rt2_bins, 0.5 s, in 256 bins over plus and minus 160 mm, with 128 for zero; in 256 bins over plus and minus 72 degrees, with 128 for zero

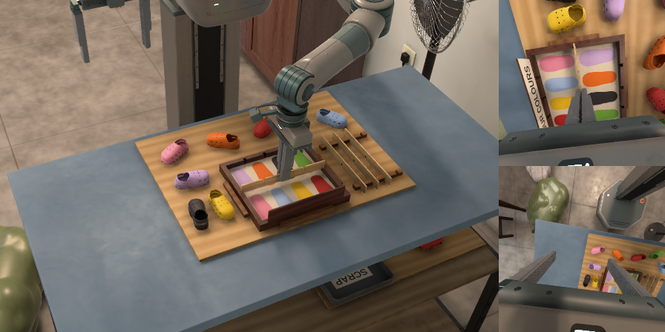R 389 -437 329, 0 0 -100, 0 100 0, 128. L 647 -139 48, 0 -2 -100, -100 3 0, 2. Base. Camera 1600 -782 1118, -64 37 -68, 47 88 4

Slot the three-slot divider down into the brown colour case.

0 128 128 128 128 128 128 0 128 128 121 129 128 128 255 128 128 128
